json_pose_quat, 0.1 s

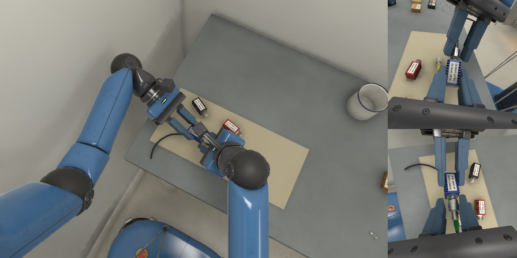R 472 70 117, 28 47 -84, 96 -8 27, 26. L 484 120 103, -16 -89 -42, -98 17 0, 24. Base. Camera 268 3 871, 27 14 -95, 48 -88 0
{"right": {"position": [0.472, 0.070, 0.117], "rotation": [0.072, -0.682, -0.674, -0.276], "gripper": 0.026}, "left": {"position": [0.484, 0.120, 0.103], "rotation": [0.411, 0.542, -0.646, 0.345], "gripper": 0.024}, "base": [0.000, 0.000, 0.000]}

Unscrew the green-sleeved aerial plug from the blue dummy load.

{"right": {"position": [0.475, 0.069, 0.118], "rotation": [0.219, -0.769, -0.580, -0.154]}, "left": {"position": [0.484, 0.120, 0.104], "rotation": [0.411, 0.542, -0.647, 0.345], "gripper": 0.000}}
